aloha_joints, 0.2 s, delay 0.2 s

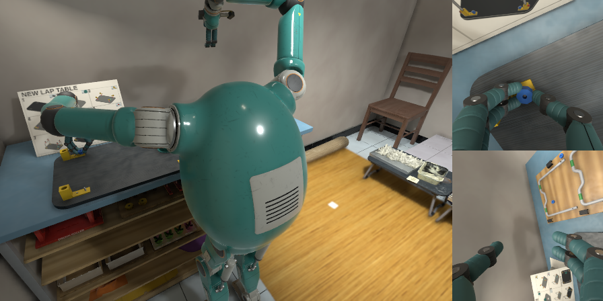R joints 155 63 -82 116 96 -104 -83, 396 -127 1341, 75 -24 -62, -59 18 -79, 69, tips 0 -44 145, 12 43 147, -12 43 147. L joints 80 64 -68 57 -94 84 -108, 581 448 888, 0 8 -100, -49 -87 -8, 12, tips 0 14 145, 12 -16 146, -12 -16 146. Torso joints 466. Base. Camera -548 377 1466, 72 -44 -54, -53 -85 -1
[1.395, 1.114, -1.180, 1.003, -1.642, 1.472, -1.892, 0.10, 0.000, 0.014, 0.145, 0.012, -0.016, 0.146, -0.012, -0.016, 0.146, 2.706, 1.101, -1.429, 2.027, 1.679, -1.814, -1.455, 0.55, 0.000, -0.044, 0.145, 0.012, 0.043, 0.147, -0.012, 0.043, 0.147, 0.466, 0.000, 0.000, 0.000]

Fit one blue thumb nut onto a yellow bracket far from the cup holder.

[1.398, 1.118, -1.188, 0.996, -1.633, 1.464, -2.759, 0.00, 0.000, -0.001, 0.139, 0.012, -0.005, 0.142, -0.012, -0.005, 0.142, 2.705, 1.101, -1.430, 2.026, 1.678, -1.813, -1.455, 0.55, 0.000, -0.044, 0.145, 0.012, 0.043, 0.146, -0.012, 0.043, 0.146, 0.466, 0.000, 0.000, 0.000]
